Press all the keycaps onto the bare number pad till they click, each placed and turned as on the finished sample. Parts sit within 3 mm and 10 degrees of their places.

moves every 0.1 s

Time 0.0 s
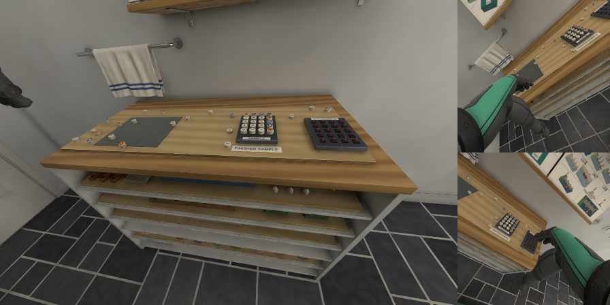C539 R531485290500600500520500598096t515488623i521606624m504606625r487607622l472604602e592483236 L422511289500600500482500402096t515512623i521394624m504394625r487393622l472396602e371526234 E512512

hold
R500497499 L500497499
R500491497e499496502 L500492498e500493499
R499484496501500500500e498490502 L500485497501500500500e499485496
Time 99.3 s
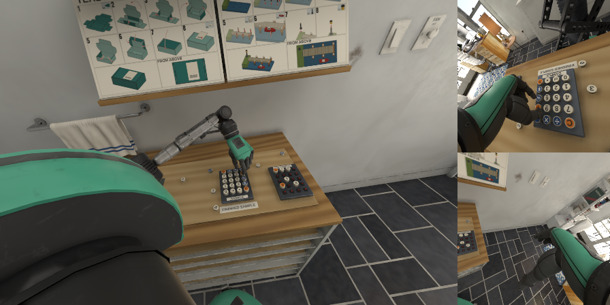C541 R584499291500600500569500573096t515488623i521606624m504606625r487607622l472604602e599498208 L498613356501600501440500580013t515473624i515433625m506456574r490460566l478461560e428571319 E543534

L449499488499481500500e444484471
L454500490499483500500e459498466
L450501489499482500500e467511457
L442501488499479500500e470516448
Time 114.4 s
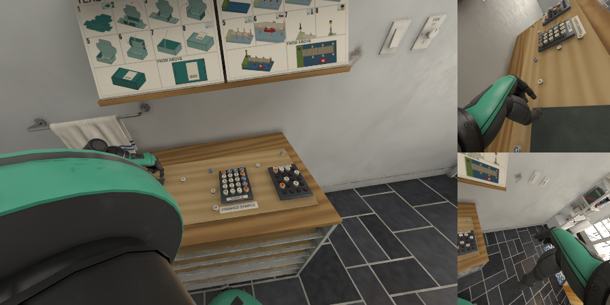C541 R584499291500600500569500573096t515488623i521606624m504606625r487607622l472604602e599498208 L415613352500600501414501448013t514473624i515433625m507457574r490459566l478461560e400579260 E543534

L448506433498526500500
L450508431498525500500
L457508435498522500500
L466508444498518500500
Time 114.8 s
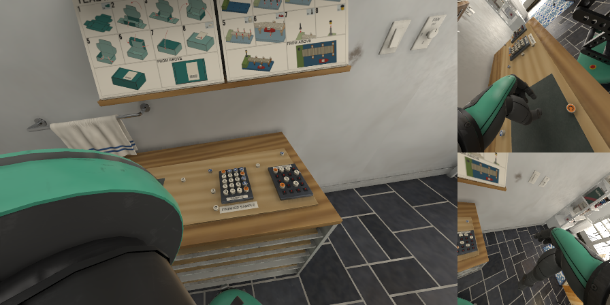C541 R584499291500600500569500573096t515488623i521606624m504606625r487607622l472604602e599498208 L392615323500600502401501484013t514473624i515433625m507457574r490459566l478461560e398574247 E543534

L479506461498512500500
L489504478498507500500
L497502491
L499502497
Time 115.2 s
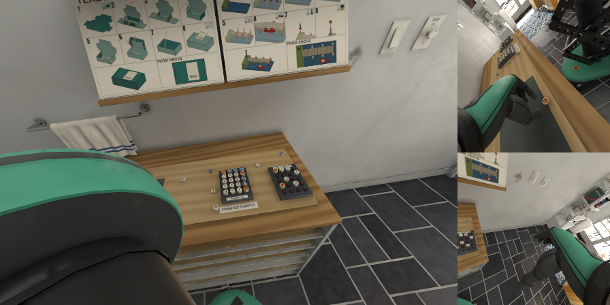C541 R584499291500600500569500573096t515488623i521606624m504606625r487607622l472604602e599498208 L386616312500600501400501495013t514473624i515433625m507457574r490459566l478461560e398572242 E543534

hold
hold
hold
L505509497500498500500
L508517494500496500500
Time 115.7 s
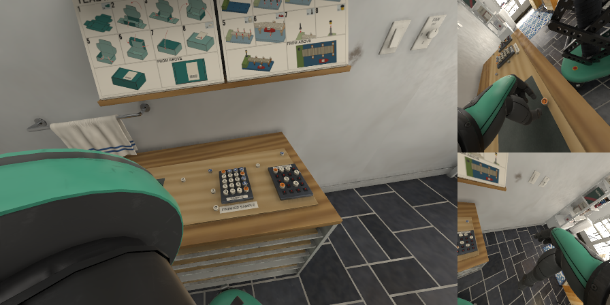C541 R584499291500600500569500573096t515488623i521606624m504606625r487607622l472604602e599498208 L387617312500600500400500495013t514473624i515433625m507457574r490459566l478461560e399572242 E543534

L507521493500496500500
L504519496
L502514499
L501510500
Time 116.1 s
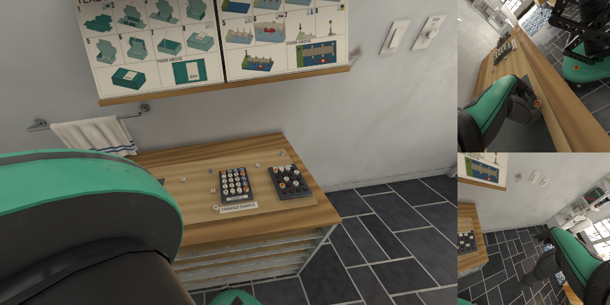C541 R584499291500600500569500573096t515488623i521606624m504606625r487607622l472604602e599498208 L389625310500600500400500491013t514473624i515433625m507457574r490459566l478461560e401575240 E543534

hold
hold
Lt501500500
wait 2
L499500500t501495500i501505500
hold
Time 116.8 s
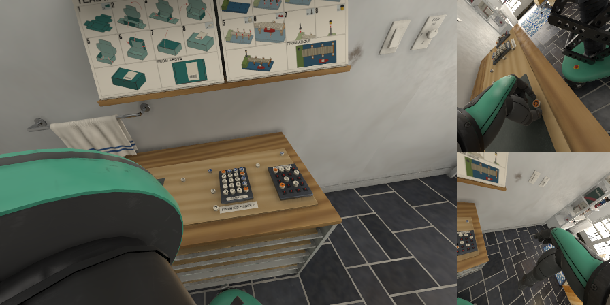C541 R584499291500600500569500573096t515488623i521606624m504606625r487607622l472604602e598498208 L389626310500600500400500491012t515472624i515434626m507457574r490459566l478461560e401575240 E543534

Lt500495500i500506500
L500500500t500496500i500506500
L500495500t500498500i501507500
L500489501t500497499i501506498
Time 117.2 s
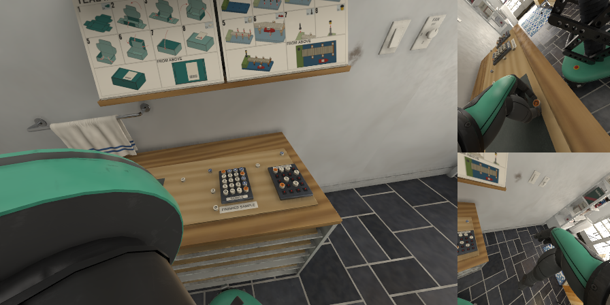C541 R584499291500600500569500573096t515488623i521606624m504606625r487607622l472604602e598498208 L389625310501600500400501491006t515469625i515438627m507457574r490459566l478461560e401575240 E543534

L503487503500499500500t501492497i502508496m500500498r500500498l501500498
L508489506t501488496i501510496m500500497r500500497
L522486515500497500500t501489497i501507498m500500497l501499497
L537481526500495500500t500494499i500505499m500500497r500500497
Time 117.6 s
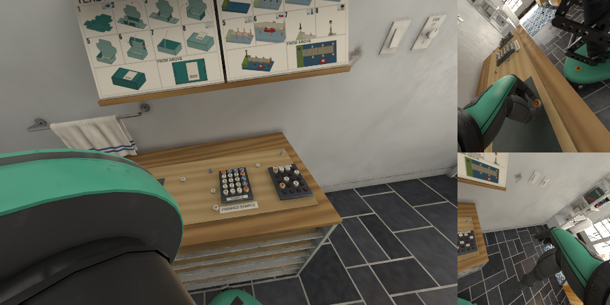C541 R584499291500600500569500573096t515488623i521606624m504606625r487607622l472604602e599498208 L392620313500600500401500489005t515468624i515439625m507457571r490460563l479461557e401575240 E543534

L553479535500492500500t501496499i501504499m500500497r500500497l500500498
L563482539500491500500m500500497l500500498
L569488539501491500500t501495498i501506498m500500497r500499498
L571494537501490499500t500493498i501507498r500499498l500499498
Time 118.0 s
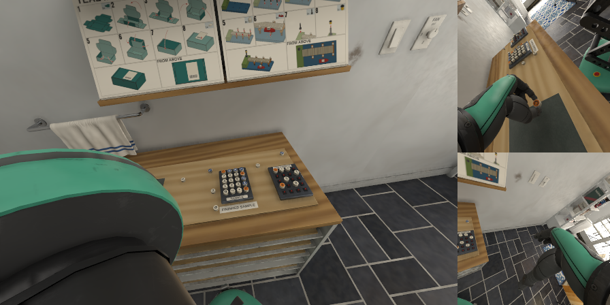C541 R584499291500600500569500573096t515488623i521606624m504606625r487607622l472604602e599498208 L416613327499600500402499478006t516468624i516438625m507456568r490459560l479460555e402579246 E543534

L571498533501490499500t500492498i501508498m500499498r500499498
L572499529500490499500t500491498i501508498m500499498r500499498l500499498
L572499525501490499500t501490497i501510497m500499497r500499498l500499498
L573499522501490499500t501490497r500499498
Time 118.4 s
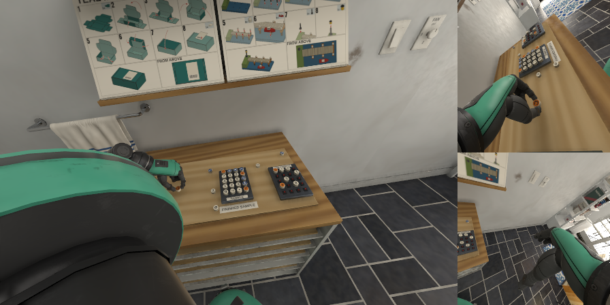C541 R584499291500600500569500573096t515488623i521606624m504606625r487607622l472604602e599498208 L444613339500600499406499465006t515468624i516439626m507455565r490458558l478459552e405585256 E543534

L573500519501490499500
L573500515501491499500r499499498l500499499
L574500511501491500500
L574500508501490500500
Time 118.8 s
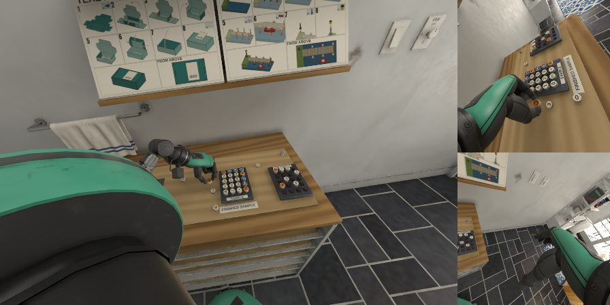C541 R584499291500600500569500573096t515488623i521606624m504606625r487607622l472604602e599498208 L474613346500600500412500453006t515467624i515439626m507455563r490457556l478458551e409589270 E543534

L575500504500490499500
L575500501500490499500
L576500497501490499500
L576500494501490500500e549516532
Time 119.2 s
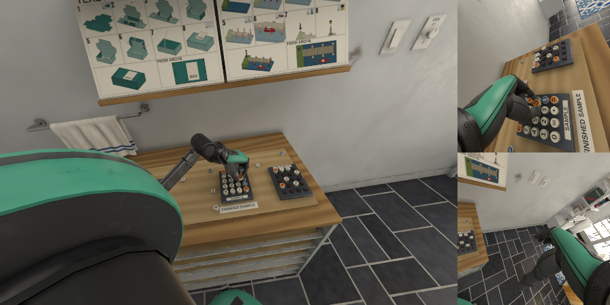C541 R584499291500600500569500573096t515488623i521606624m504606625r487607622l472604602e599498208 L504613346500600499419499442006t515467624i515439626m507455563r489457556l478458551e421593286 E543534

L576501490501490500500e558518526
L577502487500490499500e564516519
L578505484500490499500e567513512
L577505481501491499500e568509505
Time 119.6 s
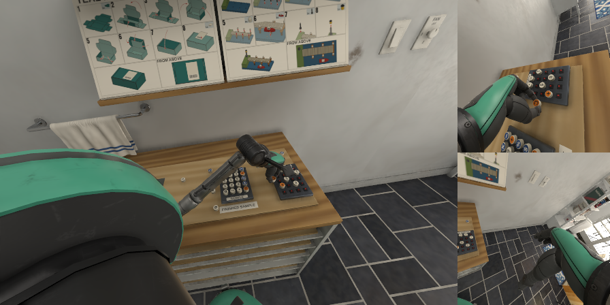C541 R584499291500600500569500573096t515488623i521606624m504606625r487607622l472604602e598498208 L534613341500600499428500431006t515467624i515439626m507455563r489457556l478458551e445599294 E543534

L568506480501492500500
L556506481501493500500
L537505487
L519504493500498500500
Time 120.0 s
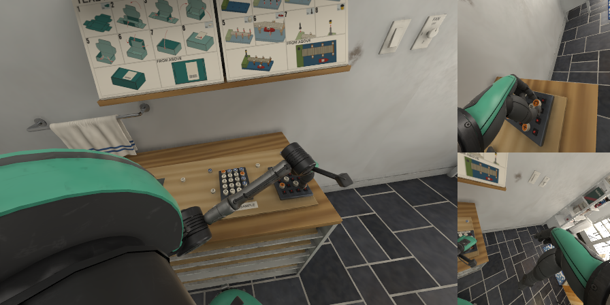C541 R584499291500600500569500573096t515488623i521606624m504606625r487607622l472604602e598498208 L556615335500600500434500425006t515467624i515439626m507455563r489457556l478458551e466601294 E543534

L506502497
Lt501493498i501507498
L500500500t501496499i501504499m499500501r500500501l501501501
Lm499501502r500501502l501501502
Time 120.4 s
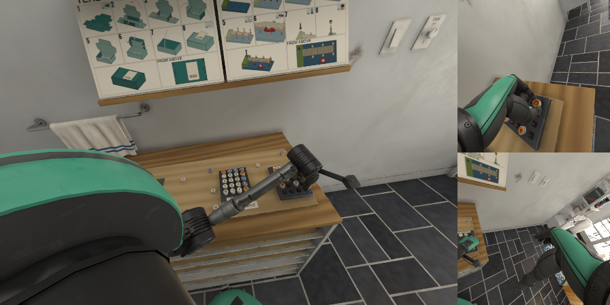C541 R584499291500600500569500573096t515488623i521606624m504606625r487607622l472604602e598498208 L559616333500600500435500424006t515468624i515438626m507455564r489457556l478458551e467601293 E543534

Lt500496499m500501503r500501503l501501502
Ll501501502
hold
hold
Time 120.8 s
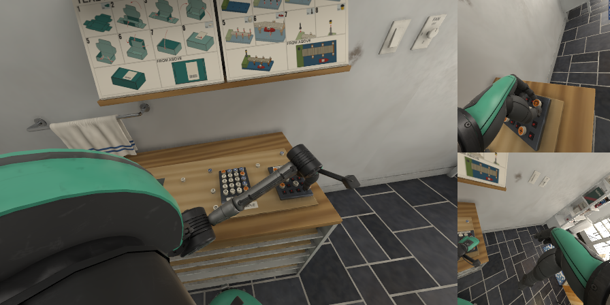C541 R584499291500600500569500573096t515488623i521606624m504606625r487607622l472604602e598498208 L559616334500600500435500424006t515468624i516438626m507456566r490458559l479459554e467601293 E543534

L500503504500501500500
L500506507500503500500
L500510507
L500511504500502500500
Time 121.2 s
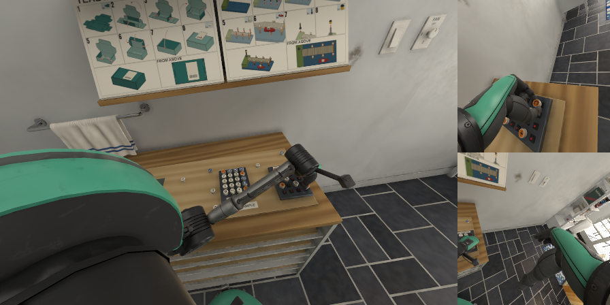C541 R584499291500600500569500573096t515488623i521606624m504606625r487607622l472604602e598498208 L559618336500600500433500426006t515468624i516438626m507456566r490458559l479459554e466600294 E543534

L500510501
L500507499
L500504499
Lt501495499i500506498
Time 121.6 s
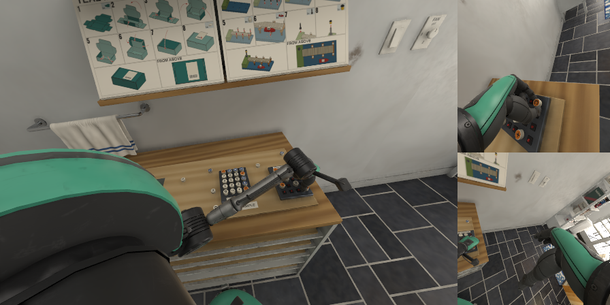C541 R584499291500600500569500573096t515488623i521606624m504606625r487607622l472604602e599498208 L559621336500600500432500427006t515468624i516438626m507456566r490458559l479459554e466601293 E543534

Lt501496499i500505499r500500501
Lm500500501
Lt501495499
hold
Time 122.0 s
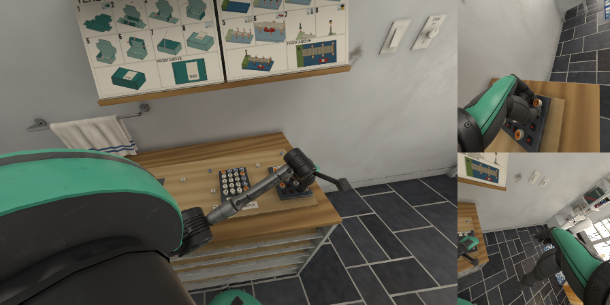C541 R584499291500600500569500573096t515488623i521606624m504606625r487607622l472604602e598498208 L559621336500600500432500427006t515468624i515438626m507456567r490458560l479459554e466601293 E543534

hold
Lt500498499i500502499
L500499500t500501500i500501500
Li500499500
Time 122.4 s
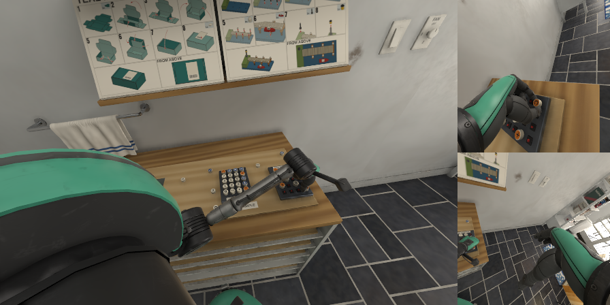C541 R584499291500600500569500573096t515488623i521606624m504606625r487607622l472604602e598498208 L559621336500600500432500427007t515469624i515438626m507456567r490458560l479459554e466601293 E543534

L500497500t500502500i500498500
L500494500t500502500i500498500
L499490499t500503500i499497500
L497489498498500502500t500502500i499497500m500500502r500500502l500500502
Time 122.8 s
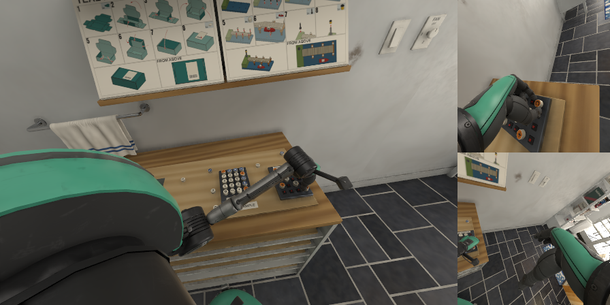C541 R584499291500600500569500573096t515488623i521606624m504606625r487607622l472604602e598498208 L559619336500600500432500427010t515471624i515436626m507456567r490458560l479460554e466600294 E543534

L495490496496500504500i500498500m500501503r500502503l500502503
L493493495495500505500m499500505r500501504
L493498495495500504500m499500504r500501503l501501503
L495504497
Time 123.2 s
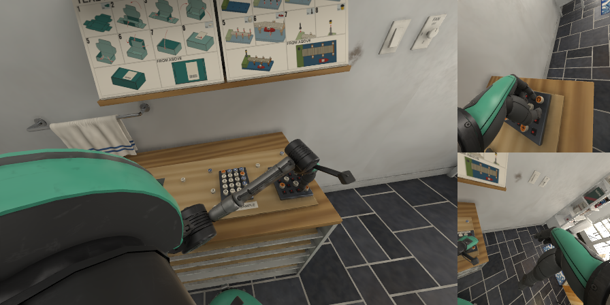C541 R584499291500600500569500573096t515488623i521606624m504606625r487607622l472604602e598498208 L556616334494600494432492427012t515472624i515433626m506457572r490460564l478461557e468600295 E543534

L498510499m500500502r500500502
L499515499l500500501
L499519499
L499519499
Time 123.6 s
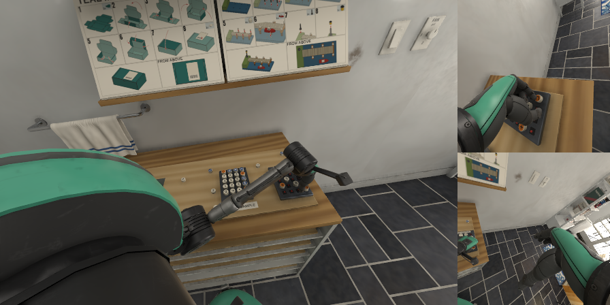C541 R584499291500600500569500573096t515488623i521606624m504606625r487607622l472604602e599498208 L557618334496600495432493427011t515472624i515436625m506457574r490460565l479461559e467600295 E543534

L498518498498500503500
Li499496501
Li499495501
Li499494502
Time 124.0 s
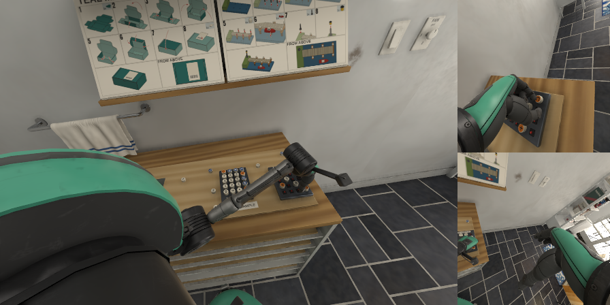C541 R584499291500600500569500573096t515488623i521606624m504606625r487607622l472604602e599498208 L557619335496600495433494426010t515472624i515437624m506457574r490460566l479461559e467600294 E543534

L497511497
L497501497i499493503
L496496498498501503500i499493502
L494495499499503502500
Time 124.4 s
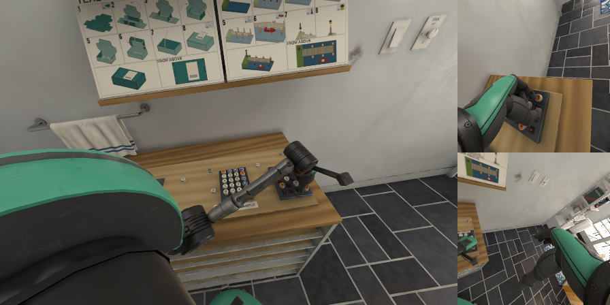C541 R584499291500600500569500573096t515488623i521606624m504606625r487607622l472604602e598498208 L556618333494600494432491427013t515472624i515432626m506457574r490460566l479461559e467600294 E543534

L484494499501509500500
L469492496502518497500i500502499
L452491495502528496500i500504499
L438492494502535496500
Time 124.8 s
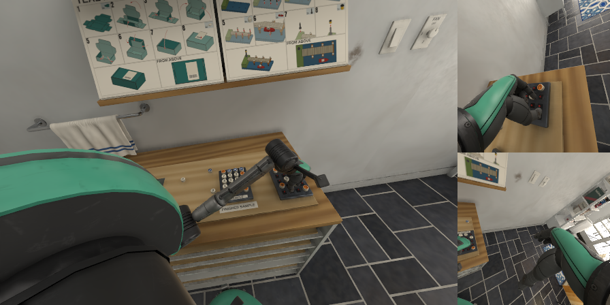C541 R584499291500600500569500573096t515488623i521606624m504606625r487607622l472604602e598498208 L547615333495600496421494439013t515472624i515431626m506457574r490460566l479461559e453600295 E543534

L430494494502540496500i500502500
L428497493501542497500e423474495
L428498494500543499500e435471493
L428500494499543500500e449472491
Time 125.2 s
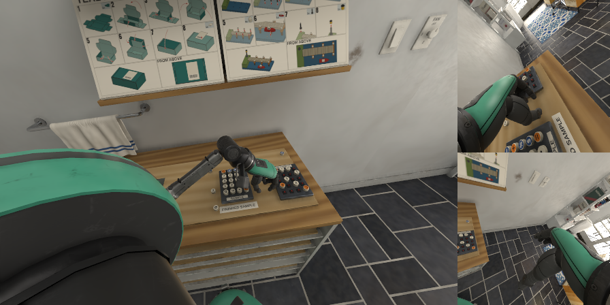C541 R584499291500600500569500573096t515488623i521606624m504606625r487607622l472604602e599498208 L517613331500600501400500496012t515472624i515433626m506457574r490460566l479461559e423591294 E543534

L428502495499543501500e460475490
L428505495499542501500e468479490
L433506495499539501500
L443507496499534501500
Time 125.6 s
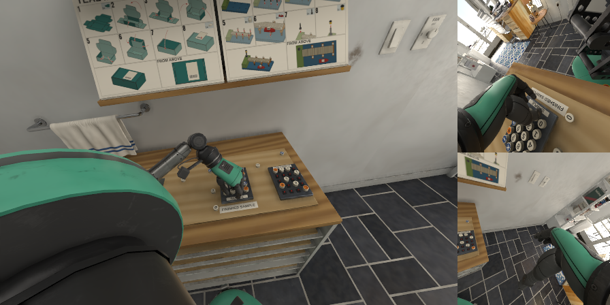C541 R584499291500600500569500573096t515488623i521606624m504606625r487607622l472604602e599498208 L489615329501600501414500550012t515472624i515433626m506457574r490460566l479461559e409583289 E543534

L458506497499525501500
L474505499499515501500
L487502499499507501500
hold
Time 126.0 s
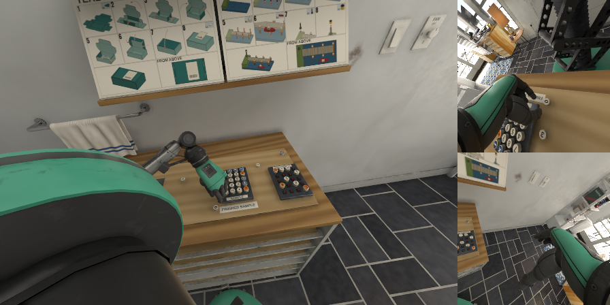C541 R584499291500600500569500573096t515488623i521606624m504606625r487607622l472604602e599498208 L477616328501600500429501570012t515472624i515433626m506457574r490460566l479461559e406579288 E543534

hold
hold
hold
hold
L500509495
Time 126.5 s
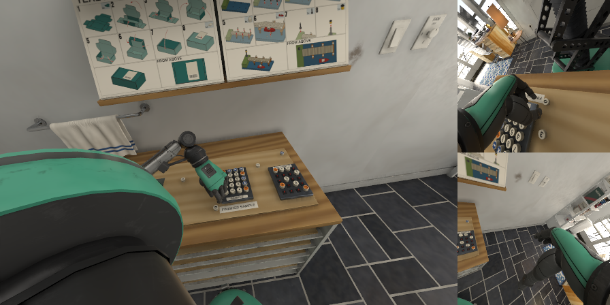C541 R584499291500600500569500573096t515488623i521606624m504606625r487607622l472604602e598498208 L476616328500600500429500570012t515472624i515433626m506457574r490460566l479461559e406579288 E543534

L499518491
L499522491
L499519495
L500514499
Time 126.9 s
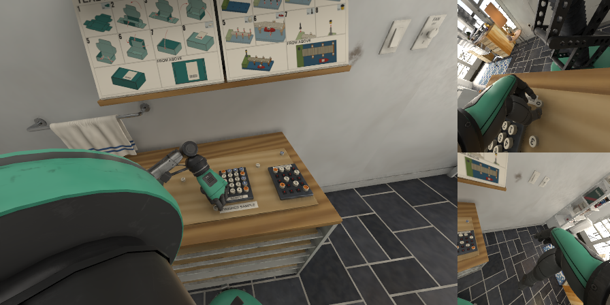C541 R584499291500600500569500573096t515488623i521606624m504606625r487607622l472604602e598498208 L476625325500600500429500570012t515472624i515433626m506457574r490460566l479461559e405581285 E543534

L500510500
hold
hold
hold
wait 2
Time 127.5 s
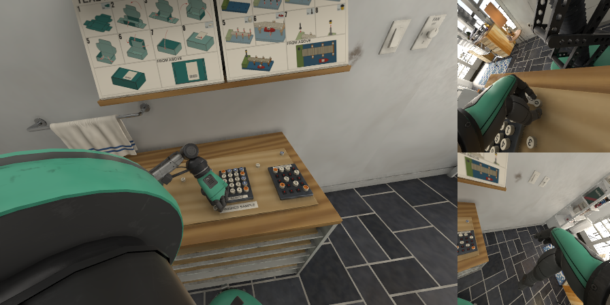C541 R584499291500600500569500573096t515488623i521606624m504606625r487607622l472604602e598498208 L476626325501600500429501570012t515472624i515434625m506457574r490460566l479461559e406581285 E543534

L499501500t500496500i500505500
L499500500
Li501506500
L499500500t500497500i501507499
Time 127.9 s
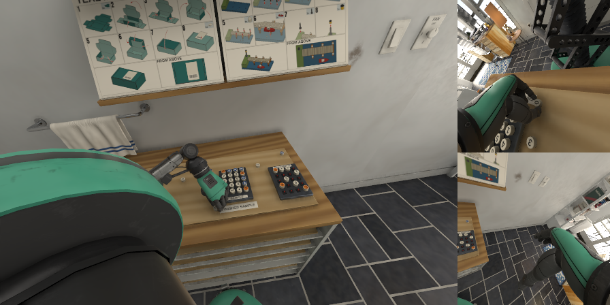C541 R584499291500600500569500573096t515488623i521606624m504606625r487607622l472604602e598498208 L476626325501600500429501570007t515469624i515437626m506457574r490460566l479461559e405581285 E543534

L499495500t500497500i501507499
L499489500t501500500i500503499
L500482500t501495498i501505498m500500499
L501480500t501490497i501509497m500500497r500500497l501499498
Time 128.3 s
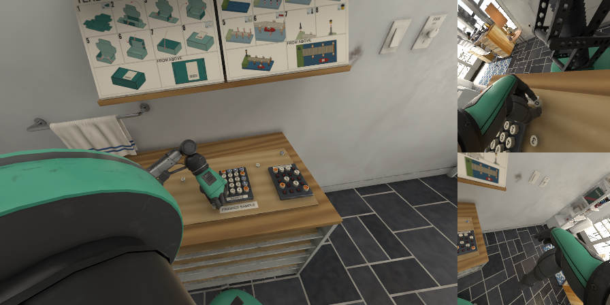C541 R584499291500600500569500573096t515488623i521606624m504606625r487607622l472604602e598498208 L476621325500600500429500570006t515469624i516440625m506457573r490460565l479461559e405580285 E543534

L504484501500498500500t501488497i502510497
L509490504500494500500m500500497r500500497l501499497
L523492511500486500500t501490497m500500497r500500497
L539490518500477500500m500500497l500500498
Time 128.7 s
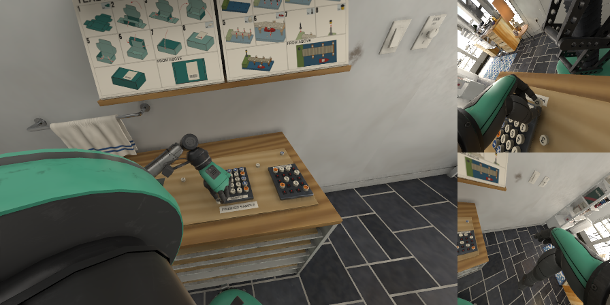C541 R584499291500600500569500573096t515488623i521606624m504606625r487607622l472604602e599498208 L482617328500600500420500561005t515468624i516440625m506456569r490459562l479460556e407581287 E543534

L556489525500468500500m500500497r500500497l500500498
L566490530500461500500
L572493534501457499500i501510497m500500497r500499497l500499498e537515526
L573496535501456499500e545518523
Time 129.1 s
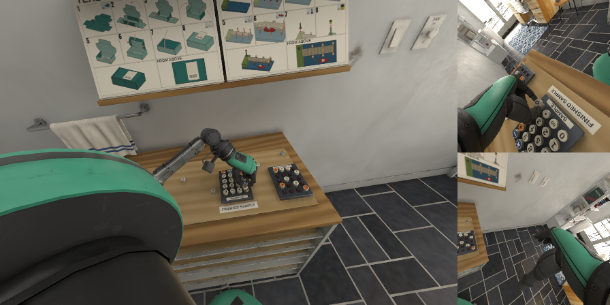C541 R584499291500600500569500573096t515488623i521606624m504606625r487607622l472604602e598498208 L504614338499600499402499520005t515468624i516440625m506456567r490459559l479460554e417585298 E543534

L574498534501456498500m500500497r500499498l500499498e554520520
L574500534501456498500e562519517
L574502534502456498500m500499498r500499498l500499498e571518513
L573503534502457499500e577513509
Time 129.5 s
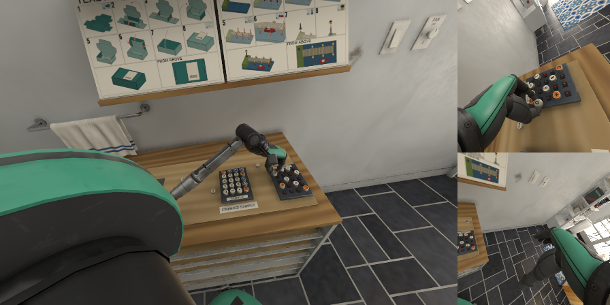C541 R584499291500600500569500573096t515488623i521606624m504606625r487607622l472604602e599498208 L537614353500600499411499454005t515468624i516440625m506456564r490458556l478458551e442592305 E543534

L564503530502462499500
L553503524502469499500
L534503515502480499500
L518502508501489500500
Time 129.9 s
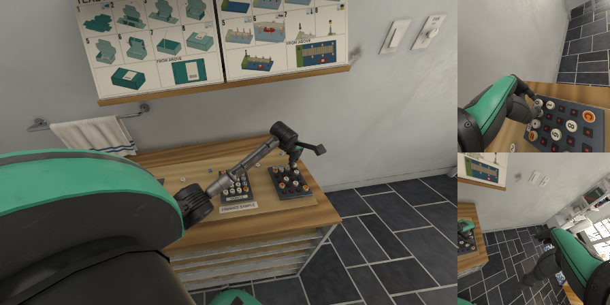C541 R584499291500600500569500573096t515488623i521606624m504606625r487607622l472604602e598498208 L556616361500600499434499425005t515468624i516440625m506455563r490458556l478458551e466593307 E543534

L506501503
hold
hold
hold
hold
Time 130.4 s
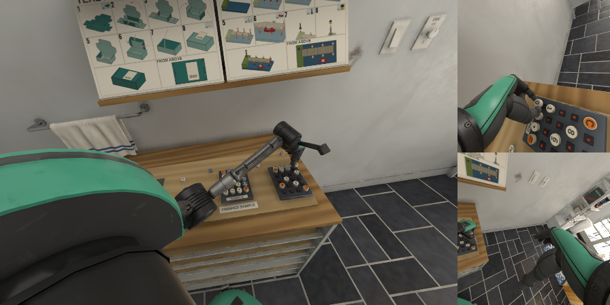C541 R584499291500600500569500573096t515488623i521606624m504606625r487607622l472604602e598498208 L557616361500600500435500424005t515468624i516440625m506455563r490458556l478458551e468592306 E543534

L499504501
L499508501
L498511501
L499511500
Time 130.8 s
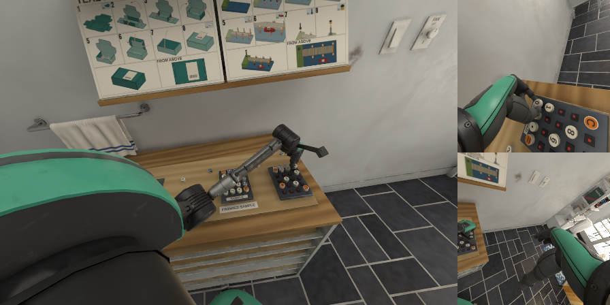C541 R584499291500600500569500573096t515488623i521606624m504606625r487607622l472604602e598498208 L557619362500600500435500424005t515468624i516440625m506455563r490458556l478458551e468593306 E543534

L499510500
L500507500
L500504501
Lt499493498i501508497r499499500
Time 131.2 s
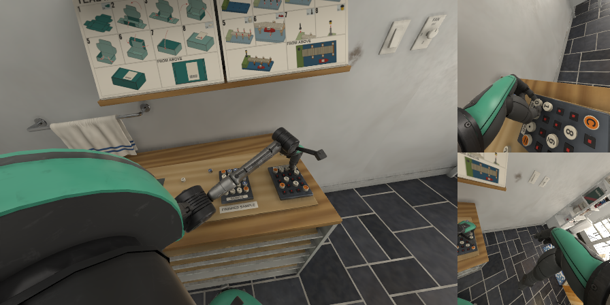C541 R584499291500600500569500573096t515488623i521606624m504606625r487607622l472604602e599498208 L557621362500600500435500424005t516468624i516440625m506455563r490458556l478458551e468594305 E543534

Lt499492498i501509497
Lt499491497
hold
hold
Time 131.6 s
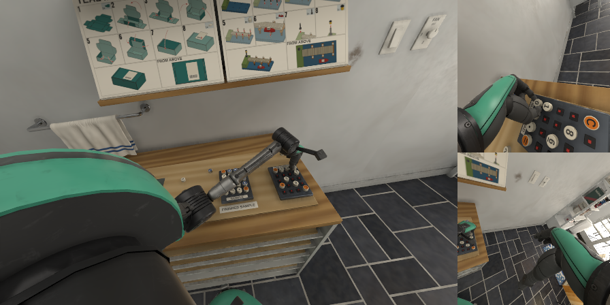C541 R584499291500600500569500573096t515488623i521606624m504606625r487607622l472604602e599498208 L557621362500600500435500424006t516468624i516440625m507455563r489457556l478458551e468593305 E543534

Lt500495499i501505499
L500499500t500500501i500501500
Lt500501500i500499500
L500498500t500502500i500498500
